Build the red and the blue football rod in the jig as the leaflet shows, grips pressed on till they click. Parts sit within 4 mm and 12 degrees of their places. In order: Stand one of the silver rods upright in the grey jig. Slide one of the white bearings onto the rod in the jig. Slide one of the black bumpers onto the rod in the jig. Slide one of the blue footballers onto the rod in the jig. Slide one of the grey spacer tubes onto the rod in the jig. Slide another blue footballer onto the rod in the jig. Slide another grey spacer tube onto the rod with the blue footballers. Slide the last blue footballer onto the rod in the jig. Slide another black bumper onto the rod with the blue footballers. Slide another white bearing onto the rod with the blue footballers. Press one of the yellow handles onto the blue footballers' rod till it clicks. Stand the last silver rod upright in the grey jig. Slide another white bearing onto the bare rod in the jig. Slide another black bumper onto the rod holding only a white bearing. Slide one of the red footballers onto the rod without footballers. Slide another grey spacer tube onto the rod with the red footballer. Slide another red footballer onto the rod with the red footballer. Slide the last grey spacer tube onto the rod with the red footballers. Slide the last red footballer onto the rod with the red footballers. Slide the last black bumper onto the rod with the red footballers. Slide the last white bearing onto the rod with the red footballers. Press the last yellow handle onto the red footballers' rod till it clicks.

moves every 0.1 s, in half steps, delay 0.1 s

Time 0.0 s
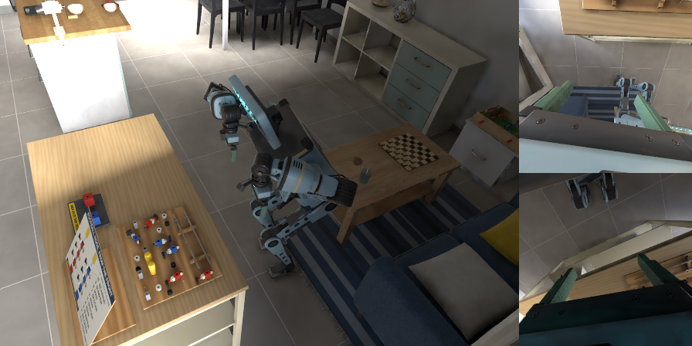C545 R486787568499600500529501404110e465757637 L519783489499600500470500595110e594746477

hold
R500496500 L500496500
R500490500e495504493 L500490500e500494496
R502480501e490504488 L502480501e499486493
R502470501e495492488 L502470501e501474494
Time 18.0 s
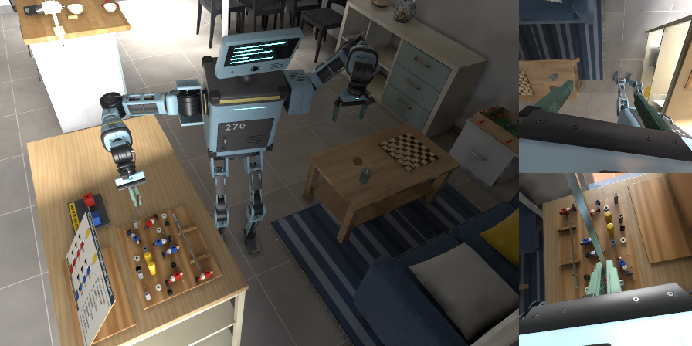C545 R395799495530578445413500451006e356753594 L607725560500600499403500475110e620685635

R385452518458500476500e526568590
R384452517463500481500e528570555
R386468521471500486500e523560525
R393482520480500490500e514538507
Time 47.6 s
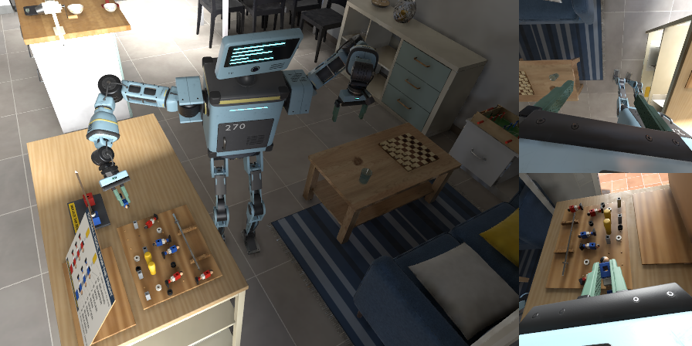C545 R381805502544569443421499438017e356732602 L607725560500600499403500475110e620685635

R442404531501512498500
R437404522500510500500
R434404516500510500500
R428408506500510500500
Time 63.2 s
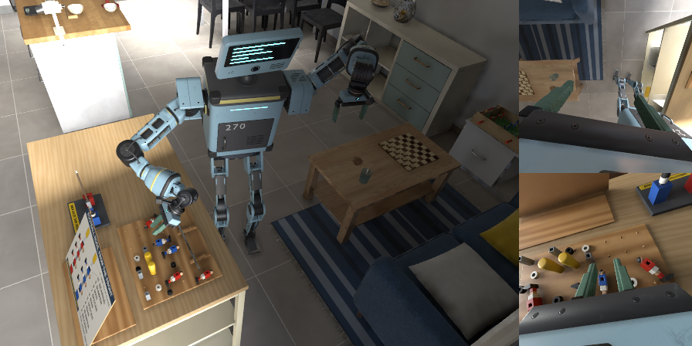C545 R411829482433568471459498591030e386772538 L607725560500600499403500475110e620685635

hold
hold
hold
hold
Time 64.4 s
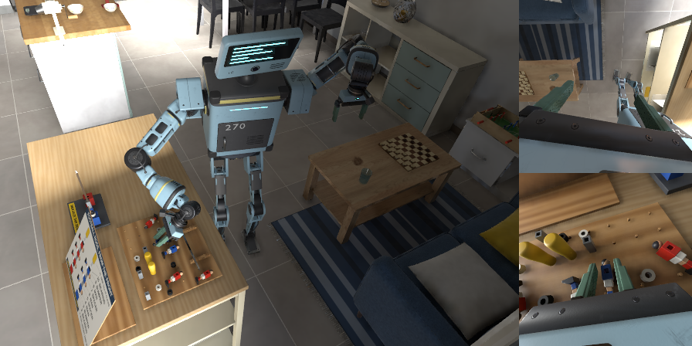C545 R413844480433568471459498591030e391779537 L607725560500600499403500475110e620685635

R500504500
hold
R500500500500500500470
hold
hold
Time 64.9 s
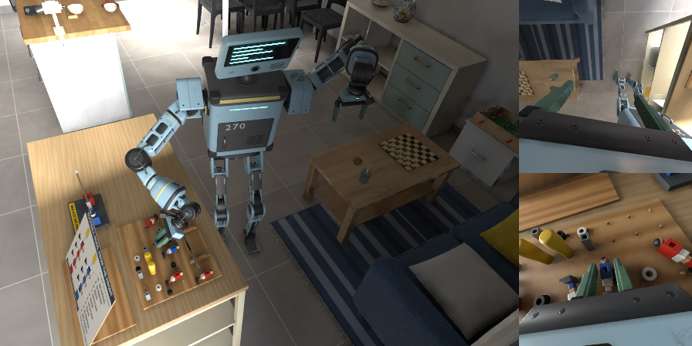C545 R413845480433568471459498591023e392780537 L607725560500600499403500475110e620685635

hold
hold
hold
R500480500500498500500
R494460504499494502500
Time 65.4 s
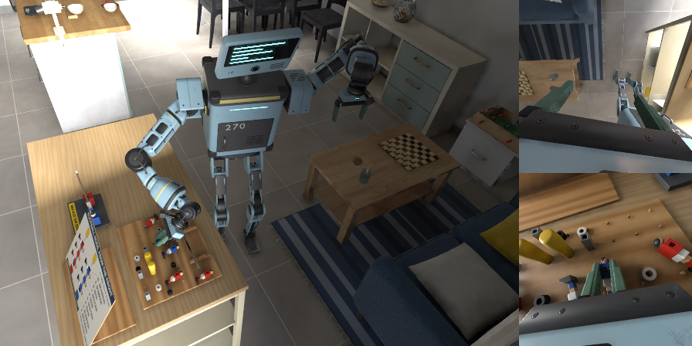C545 R413845480433568471458498591017e392780537 L607725560500600499403500475110e620685635

R478440516499482502500
R465428529498470504500
R450420537495460504500
R439420541495452504500
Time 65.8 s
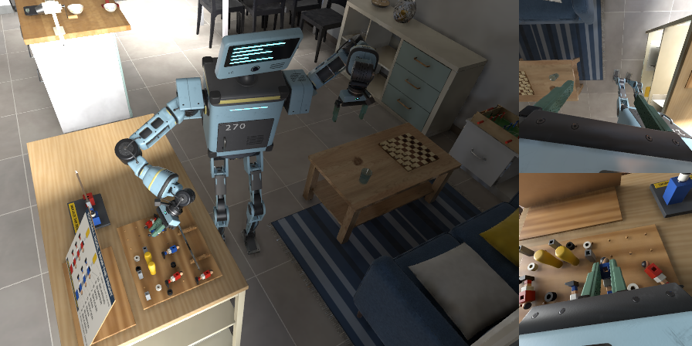C545 R408831484438566458443498582017e382772542 L607725560500600499403500475110e620685635

R436422537495448504500
R440426534495446504500
R442426531496444503500
R445428528497444501500
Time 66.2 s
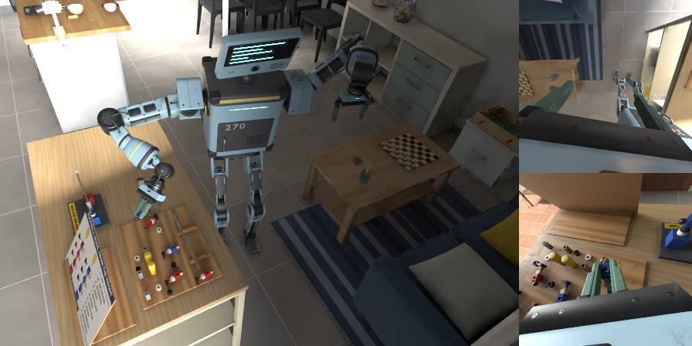C545 R394814492458563435415498553017e362751565 L607725560500600499403500475110e620685635

R449430526500446500500e482396641
R450432524500450500500e502412633
R452434525501452498500e517412612
R452436525503454499500e533396577
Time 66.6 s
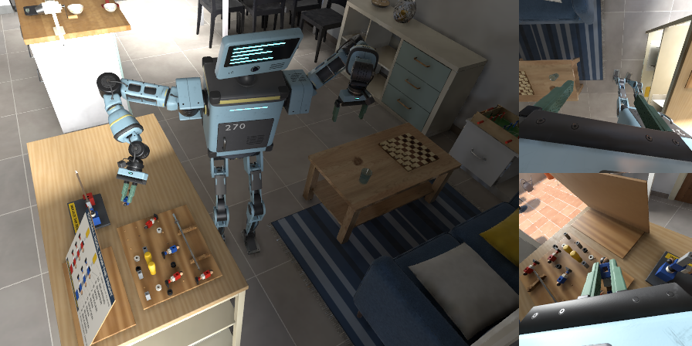C545 R383799499486563424401498516017e357728595 L607725560500600499403500475110e620685635

R450434524503456499500
R451438522504458497500
R451430522503460499500
R450426524504460500500e552420486
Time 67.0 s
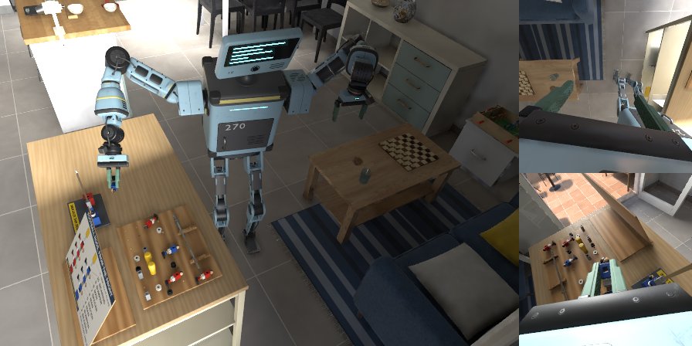C545 R372784504512565425401499484017e367703605 L607725560500600499403500475110e620685635

R443424529506460501500e534456499
R434424538508464502500
R432430533504474500500
R436438524503484499500
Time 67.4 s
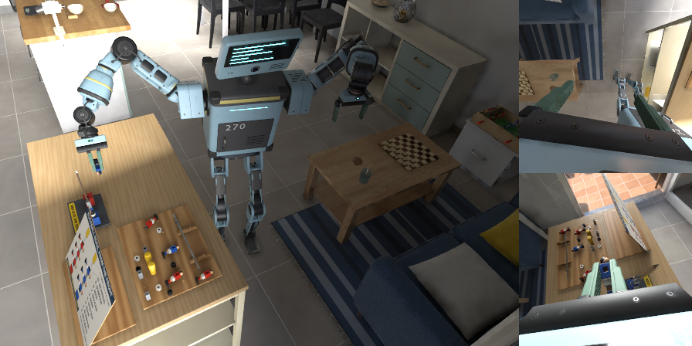C545 R361769510529569433409498459017e376690604 L607725560500600499403500475110e620686635

R449458508
R464478495500498500500
R481492493
hold
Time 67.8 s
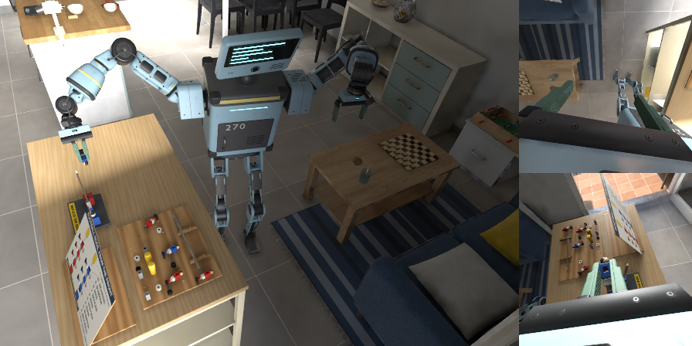C545 R349759513534569437412499452017e375690602 L607725560500600499403500475110e620685635

hold
hold
hold
hold
R488500485
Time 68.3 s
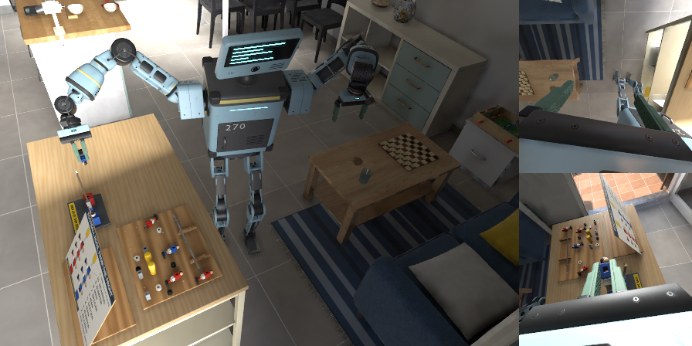C545 R349759513534569436412499452017e375690602 L607725560500600499403500475110e620685635

R475502469
R469508464
R472512468
R483516480
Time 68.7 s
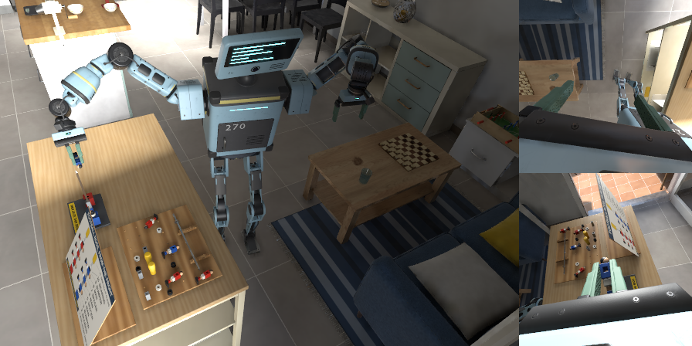C545 R344759507534569437412499452017e372694596 L607725560500600499403500475110e620685635

R495518493
R500518500
R500518500
R500512500
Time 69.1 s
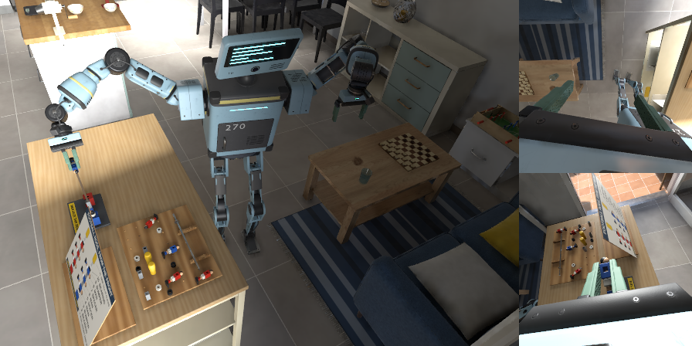C545 R342763505534569436412499452017e370697594 L607725560500600499403500475110e620685635

hold
hold
hold
R500500500
hold
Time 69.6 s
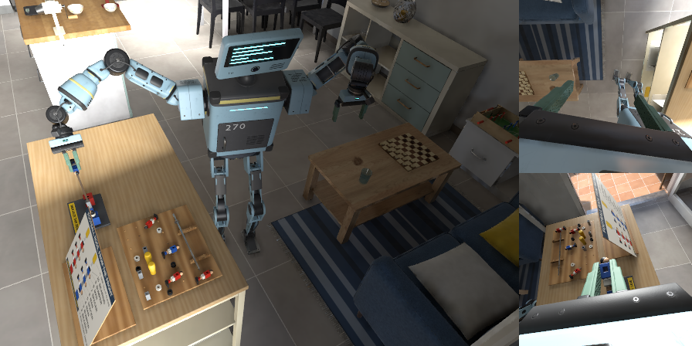C545 R342764505534569436412499452017e369698594 L607725560500600499403500475110e620685635

hold
R500516500e496504494
R500536500e493512492
R500558500
R500576500
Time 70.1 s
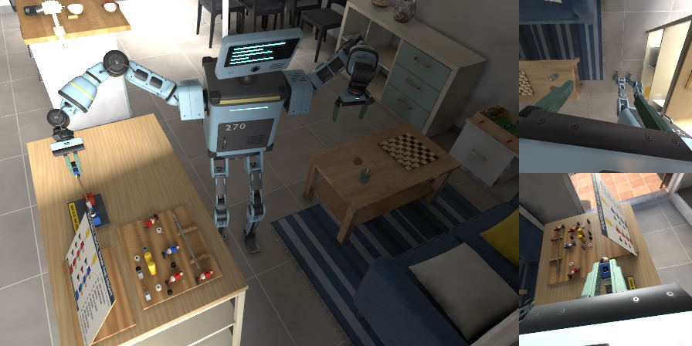C545 R342770505534569436412499452017e369699593 L607725560500600499403500475110e620685635

R500586500
R500592500
R500594500
R500592500
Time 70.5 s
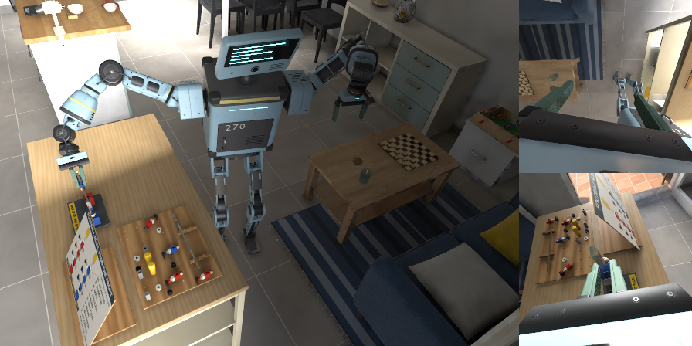C545 R342787505534569436412499452017e363709591 L607725560500600499403500475110e620686635

R499576502
R499560502
R500542500
R500528500
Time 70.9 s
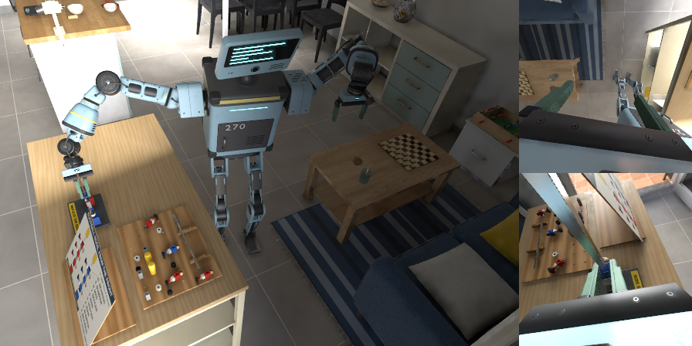C545 R342805505534569436412499452017e359719588 L607725560500600499403500475110e620686635

R500512500
R500504500500500500512
hold
R500500500
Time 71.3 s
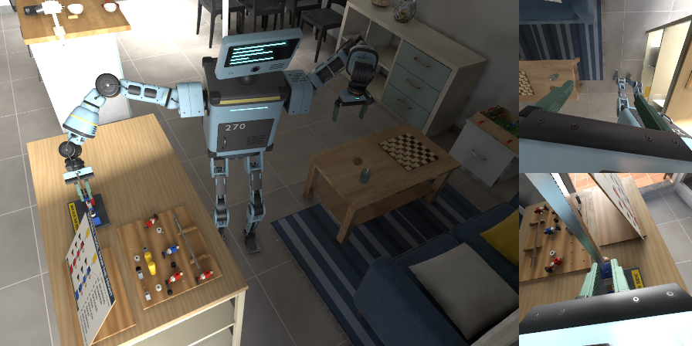C545 R342808505534569436412499452027e359722588 L607725560500600499403500475110e620686635

hold
hold
hold
R492490516
R482478531
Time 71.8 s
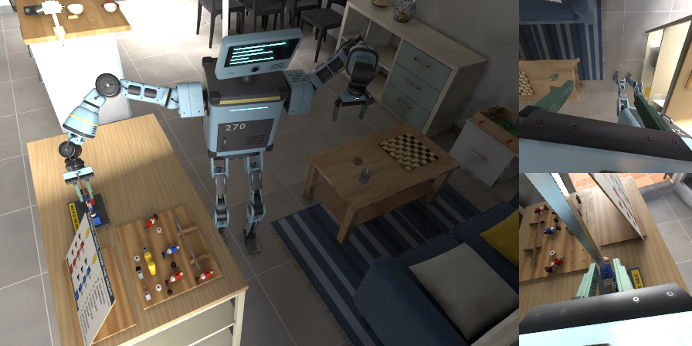C545 R342807505534569436412499452029e359722588 L607725560500600499403500475110e620686635

R475468545
R473466553e508470524
R488468550500506500500e512462529
R510476541500514500500
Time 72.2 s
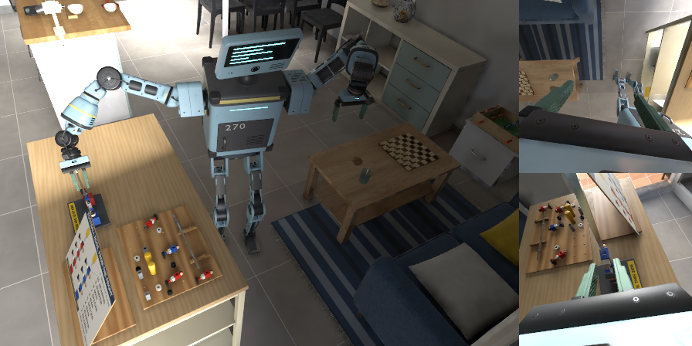C545 R336801515533569436412499453029e360716593 L607725560500600499403500475110e620685635

R545486527500522500500
R574494513500530500500
R585502496500538500500
R585508483500542500500
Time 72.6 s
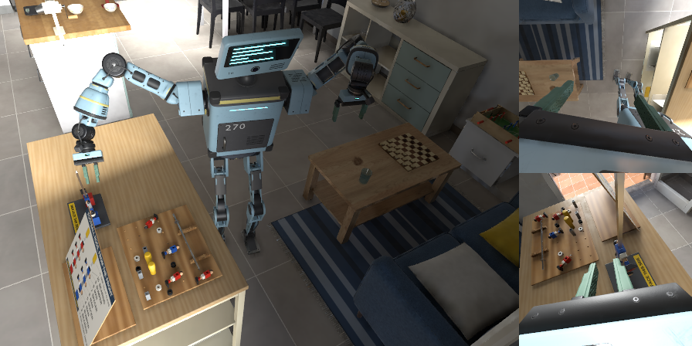C545 R348798520520569430404499471029e364707603 L607725560500600499403500475110e620686635

R581512474500542500500
R572512469502542501500
R566514466502544501500
R563516460500546500500e469576473
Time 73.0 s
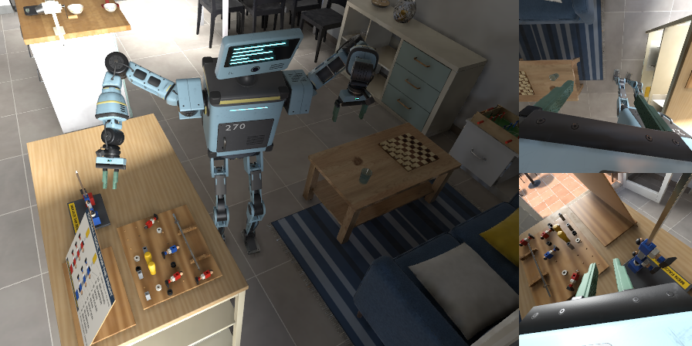C545 R365801514496569428400499504029e363713613 L607725560500600499403500475110e620686635

R559518454500548500500e470558422
R558520448500550500500e474564388
R558524444499552502500e483582366
R558528440499554502500
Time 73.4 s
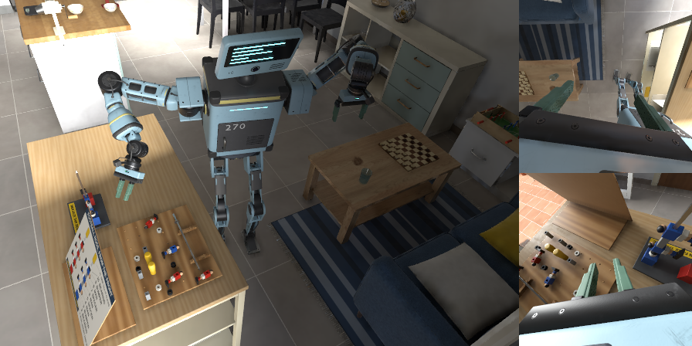C545 R379805503471569434408499540029e357729599 L607725560500600499403500475110e620685635

R556532434502554501500
R552534428502554501500
R551544425501550503500
R551552421501546503500
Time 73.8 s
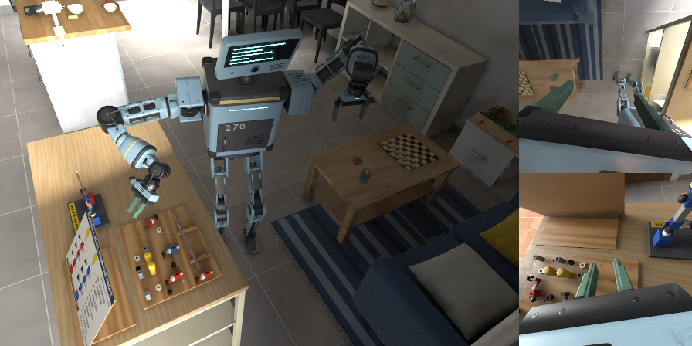C545 R391812488447569451431499573029e361749565 L607725560500600499403500475110e620686635

R545554420500540500500e587562390
R535556426500526500500
R525552441500514500500
R514546464
